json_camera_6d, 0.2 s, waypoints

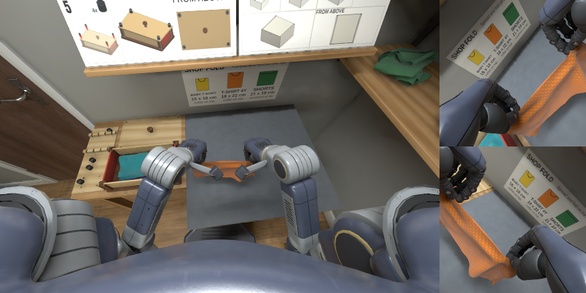R 105 49 558, 0 50 87, -30 -83 47, 0, tips 11 51 120, 19 55 126, 4 59 127, -13 49 121, -28 51 109. L -68 53 555, 0 50 87, -26 84 -48, 0, tips 15 -48 121, 22 -57 126, 3 -53 125, -13 -49 122, -28 -51 109. Base. Head 0 60. Camera 724, 0 -50 -87
{"right": {"position": [0.105, 0.049, 0.558], "rotation": [-0.954, 0.258, -0.153, -0.299, -0.828, 0.474], "gripper": 0.000, "thumb": [0.011, 0.051, 0.120], "index": [0.019, 0.055, 0.126], "middle": [0.004, 0.059, 0.127], "ring": [-0.013, 0.049, 0.121], "little": [-0.028, 0.051, 0.109]}, "left": {"position": [-0.068, 0.053, 0.555], "rotation": [0.967, 0.222, -0.127, -0.256, 0.839, -0.481], "gripper": 0.000, "thumb": [0.015, -0.048, 0.121], "index": [0.022, -0.057, 0.126], "middle": [0.003, -0.053, 0.125], "ring": [-0.013, -0.049, 0.122], "little": [-0.028, -0.051, 0.109]}, "base": [0.000, 0.000, 0.000], "head": [0.001, 1.048]}

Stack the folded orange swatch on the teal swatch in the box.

{"right": {"position": [0.103, 0.049, 0.558], "rotation": [-0.952, 0.264, -0.154, -0.305, -0.826, 0.475], "gripper": 0.000, "thumb": [0.019, 0.073, 0.107], "index": [0.020, 0.035, 0.117], "middle": [0.005, 0.046, 0.120], "ring": [-0.013, 0.049, 0.121], "little": [-0.028, 0.051, 0.109]}, "left": {"position": [-0.069, 0.052, 0.556], "rotation": [0.969, 0.213, -0.124, -0.246, 0.840, -0.483], "gripper": 0.000, "thumb": [0.020, -0.073, 0.107], "index": [0.020, -0.036, 0.117], "middle": [0.004, -0.044, 0.120], "ring": [-0.013, -0.049, 0.122], "little": [-0.028, -0.052, 0.109]}, "base": [-0.003, 0.119, 0.038], "head": [0.001, 1.048]}
